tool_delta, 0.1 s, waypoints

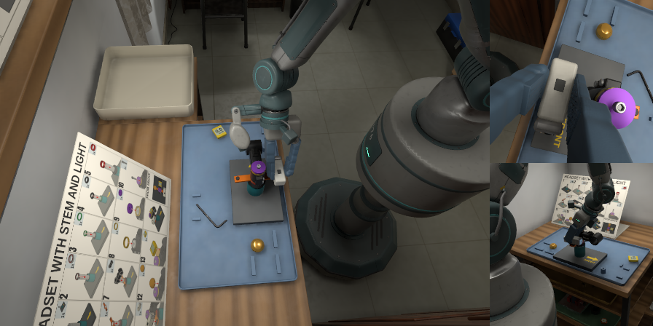R 97 673 342, 6 85 -53, -99 0 -10, 26. Camera 801, 3 88 48, 100 -3 0

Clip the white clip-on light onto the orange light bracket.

R501500501500500500474
